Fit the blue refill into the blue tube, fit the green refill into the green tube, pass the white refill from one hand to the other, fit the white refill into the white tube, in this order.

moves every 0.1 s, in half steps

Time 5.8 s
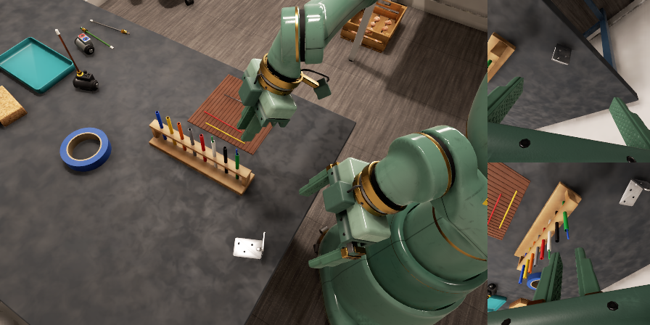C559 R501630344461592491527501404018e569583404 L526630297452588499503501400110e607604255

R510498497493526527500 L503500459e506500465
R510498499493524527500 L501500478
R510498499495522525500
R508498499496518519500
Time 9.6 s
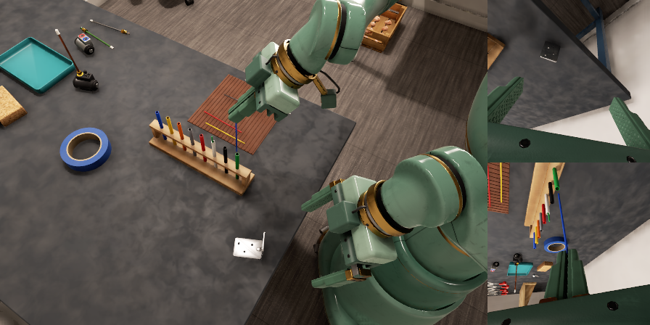C559 R496616343438579498503500400002e571586402 L526630291452588499503501400110e608604250

R469466526500506500500
R449480545500508500500
R433492561500510500500
R424496570500512500500e474468517
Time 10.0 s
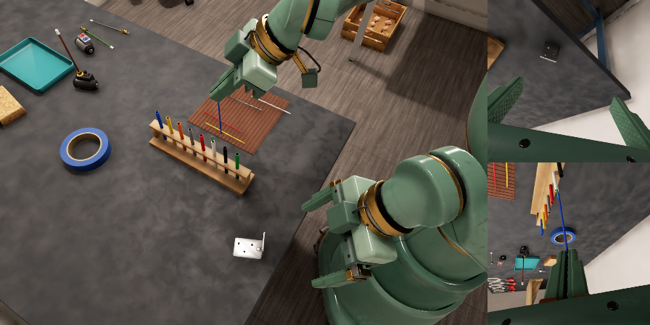C559 R486611352439579501498500400002e567582404 L526630291452588499503501400110e608604250

R422498572500512500500
R424500570500512500500
R437506558500510500500
R451514544500508502500
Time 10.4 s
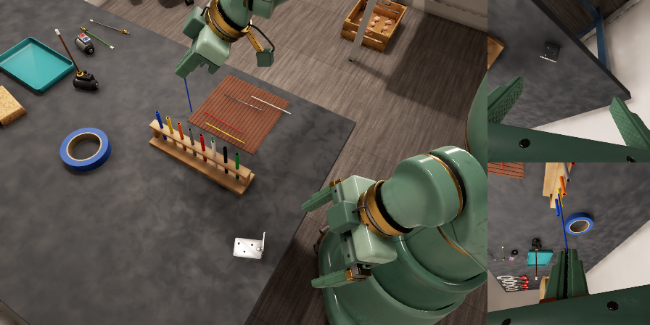C559 R471612366440579506490500401002e562576405 L526630291452588499503501400110e608604250

R471524526
R489532511
R500522502
hold
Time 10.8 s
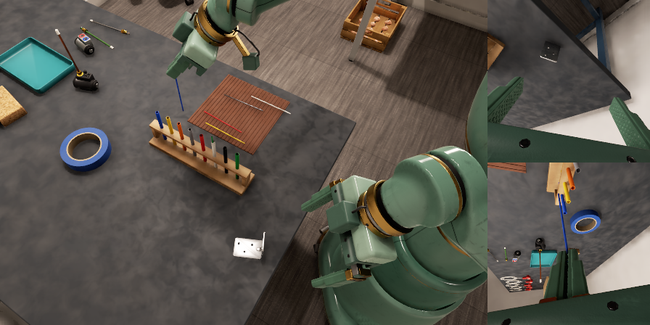C559 R467617369439579507488500401002e561576404 L526630291452588499503501400110e608604251

hold
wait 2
L500498500
Re496508502 Le499512506
Re495516505 Le498524512
